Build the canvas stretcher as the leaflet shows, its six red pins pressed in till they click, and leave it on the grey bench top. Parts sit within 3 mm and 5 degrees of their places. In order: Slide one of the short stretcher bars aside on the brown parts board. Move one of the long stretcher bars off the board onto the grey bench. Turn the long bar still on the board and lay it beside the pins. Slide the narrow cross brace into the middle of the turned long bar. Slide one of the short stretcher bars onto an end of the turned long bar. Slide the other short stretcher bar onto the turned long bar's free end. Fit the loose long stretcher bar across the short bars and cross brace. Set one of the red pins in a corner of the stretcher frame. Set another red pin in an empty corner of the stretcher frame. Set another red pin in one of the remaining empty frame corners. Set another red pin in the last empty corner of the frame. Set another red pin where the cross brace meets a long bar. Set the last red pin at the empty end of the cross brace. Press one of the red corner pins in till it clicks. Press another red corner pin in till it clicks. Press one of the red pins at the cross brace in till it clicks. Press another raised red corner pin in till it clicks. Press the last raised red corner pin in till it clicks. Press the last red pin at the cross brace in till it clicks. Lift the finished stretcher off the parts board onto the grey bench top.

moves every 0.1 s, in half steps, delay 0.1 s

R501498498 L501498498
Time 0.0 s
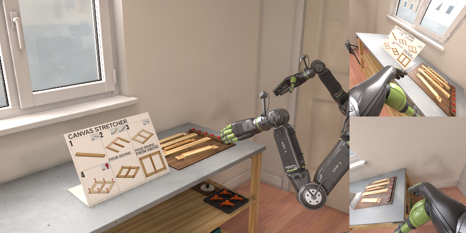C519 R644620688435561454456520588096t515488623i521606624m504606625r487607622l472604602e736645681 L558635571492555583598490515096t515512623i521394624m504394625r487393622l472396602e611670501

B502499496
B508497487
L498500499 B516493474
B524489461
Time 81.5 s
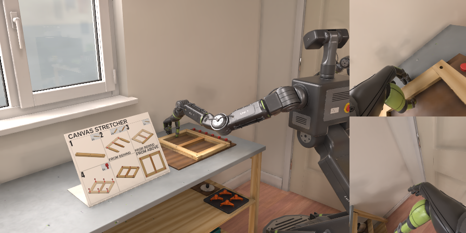C519 R710620749421561503518520596096t515488623i521606624m504606625r487607622l472604602e779645688 L492687705500600499565500424044t515482624i524423625m506424625r490459566l479461560e553646626

L508498490
L507498492
L505498493
L504498495i500501500
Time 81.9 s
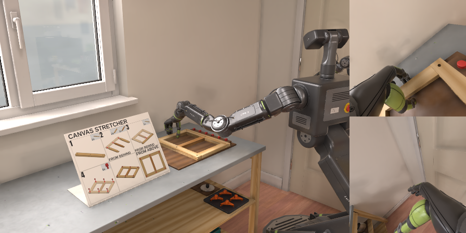C519 R710620749421561503518520596096t515488623i521606624m504606625r487607622l472604602e779645688 L494687703499600499565500424044t515483624i524423625m507423625r490459566l479461560e553647624

hold
L501498496m500501500
hold
hold
hold
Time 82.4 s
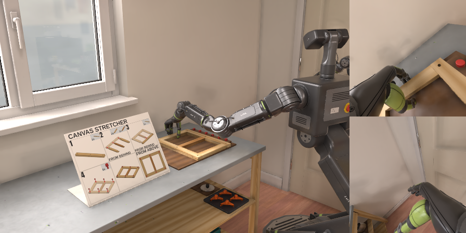C519 R710620749421561503518520596096t515488623i521606624m504606625r487607622l472604602e779645688 L494687703500600499565500424044t515483624i524424625m506423625r490459566l479461560e553648623

Li500502499
hold
Li500502500m499501500
Lm500501500
hold
Lm501500500
L501494498
L503486499i500501500
L506472496500502500500m499500500
L523452490500506500500
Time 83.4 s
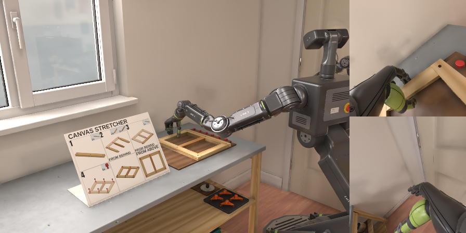C519 R710620749421561503518520596096t515488623i521606624m504606625r487607622l472604602e779645688 L494686703500600499565500424044t515483624i524424626m507424625r490459566l479461560e553647623

L544440480500510500500e485492460
L573446470500514500500i500499500
L599464458498520499500
L616482452499524497500
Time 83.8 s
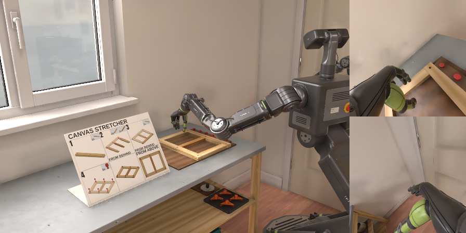C519 R710620749421561503518520596096t515488623i521606624m504606625r487607622l472604602e779645688 L506675698499600499559500419044t515483624i524424625m506423625r490459566l479461560e550647615

L622492450501526498500
L624500451499526497500
L625500451499526497500
L625500451499526497500
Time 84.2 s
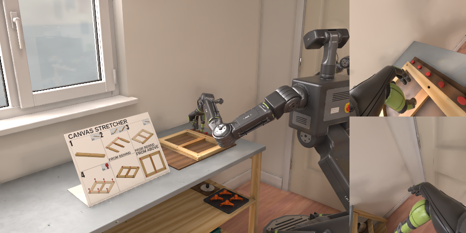C519 R710620749421561503518520596096t515488623i521606624m504606625r487607622l472604602e779645688 L532673689499600499543500410044t515483624i524424625m506423625r490459566l479461560e551649597

L622502450499526497500
L612510453499524497500
L600514461499520497500
L573516472499514497500
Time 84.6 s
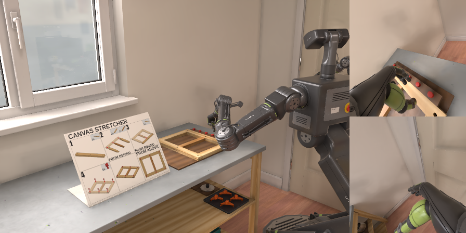C519 R710620749420561503518520596096t515488623i521606624m504606625r487607622l472604602e779645688 L557674679498600499526500403044t515483624i524424625m506423625r490459566l479461560e552648585

L543514482501508498500
L520508493501504498500
hold
hold
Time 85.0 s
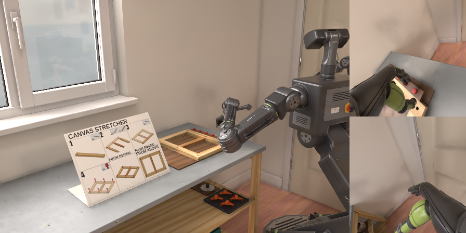C519 R710620749421561503518520596096t515488623i521606624m504606625r487607622l472604602e779645688 L566676676499600500520500402044t515483624i524424625m506423625r490459566l479461560e554648581

hold
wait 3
L497500501
hold
hold
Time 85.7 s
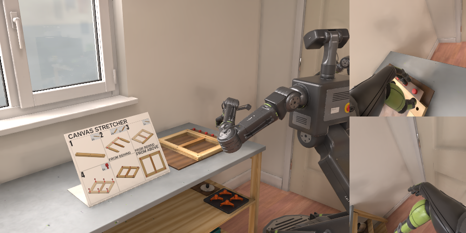C519 R710620749421561503518520596096t515488623i521606624m504606625r487607622l472604602e779645688 L566677676499600500520500402044t515483624i524424625m506423625r490459566l479461560e554648581

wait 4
Lt500495500i500505500m500505500
hold
Li500505500m500505500
Lt500496500i500505500m500505500
Li500504500
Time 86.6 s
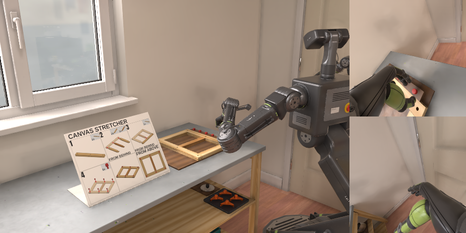C519 R710620749421561503518520596096t515488623i521606624m504606625r487607622l472604602e779645688 L566677676499600500520500402035t515479624i524429625m506428625r490459566l479461560e554649581

Lt500497500
Lt500499500
Lt501490498i499506499m500505498r500500499l500500498
Lt500497499i500503499m500502499r500501500l501500500
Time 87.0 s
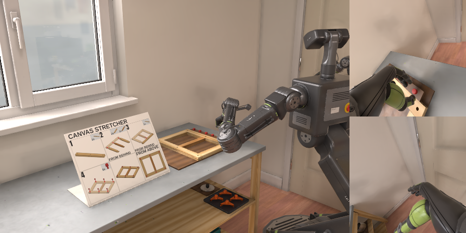C519 R710620749421561503518520596096t515488623i521606624m504606625r487607622l472604602e779645688 L566677676499600500520500402028t515476624i524433625m506432625r490459566l479461560e554648581

Lt501489497i499506498m500506498r500500498l500500498
L500500500t499503501i501497500m501498501r500500501l500500501
hold
L500506500t499506502i501495501
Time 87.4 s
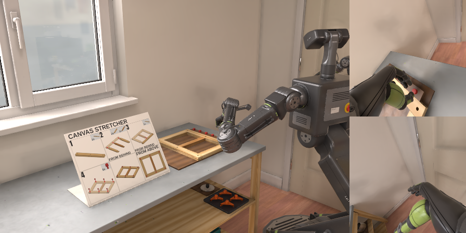C519 R710620749421561503518520596096t515488623i521606624m504606625r487607622l472604602e779645688 L566677676499600500520500402018t516469623i523436624m506435624r490460565l478461559e554649581

L500512500i500498501
L500518500
L499522502
L499522502
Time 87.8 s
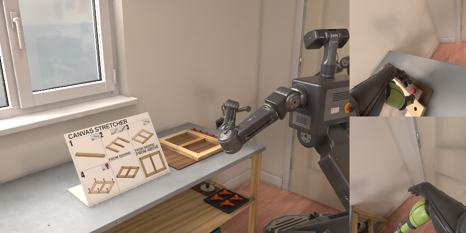C519 R710620749421561503518520596096t515488623i521606624m504606625r487607622l472604602e779645688 L566680676499600499520500402025t515473624i524433625m507433625r490460566l478461560e555649581

L500516500
L500508500
hold
hold
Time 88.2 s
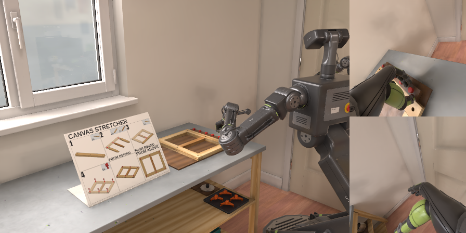C519 R710620749421561503518520596096t515488623i521606624m504606625r487607622l472604602e779645688 L566683677499600500520500402025t515474624i524433625m507433625r490460566l478461560e556651580

hold
Lt500495500i500505500m500505500
L500500500500498500500
L500500500500500500500t500495500i500506500
Lt500496500i500506500m500505500
L498498499t500496500i500506500m500505500
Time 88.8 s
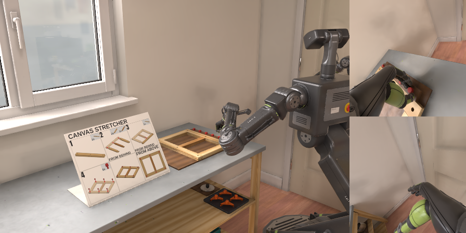C519 R710620749421561503518520596096t515488623i521606624m504606625r487607622l472604602e779645688 L566683677499600500521500402016t515469624i524437626m507438625r490460566l478461560e556651580

Lt500496500i500506500
Lt500501500m500505500
Lt500497499i499503499m499501499
Lt501491497i499504498m499503498r500500498l501500499
